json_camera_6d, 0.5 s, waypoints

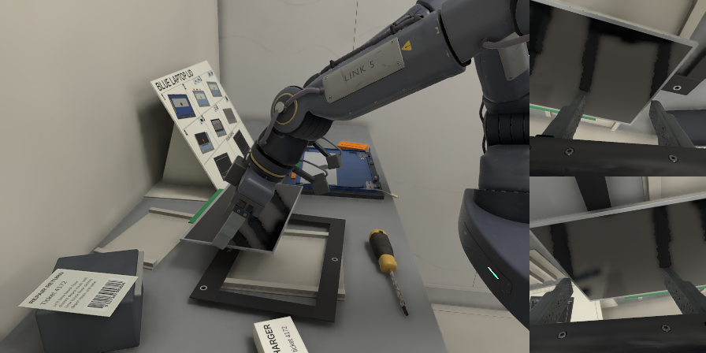R -14 18 812, -55 71 44, -31 32 -89, 109. L -62 80 659, -51 75 41, -10 43 -90, 76. Base. Camera 396, 1 -93 -37
{"right": {"position": [-0.014, 0.018, 0.812], "rotation": [0.777, 0.628, -0.047, -0.313, 0.320, -0.894], "gripper": 0.109}, "left": {"position": [-0.062, 0.080, 0.659], "rotation": [0.852, 0.504, 0.145, -0.100, 0.428, -0.898], "gripper": 0.076}, "base": [0.000, 0.000, 0.000]}

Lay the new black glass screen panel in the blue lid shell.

{"right": {"position": [0.074, 0.007, 0.839], "rotation": [0.690, 0.695, -0.203, -0.514, 0.273, -0.813], "gripper": 0.108}, "left": {"position": [-0.005, 0.058, 0.709], "rotation": [0.818, 0.575, -0.026, -0.323, 0.420, -0.848], "gripper": 0.075}, "base": [0.000, 0.000, 0.000]}
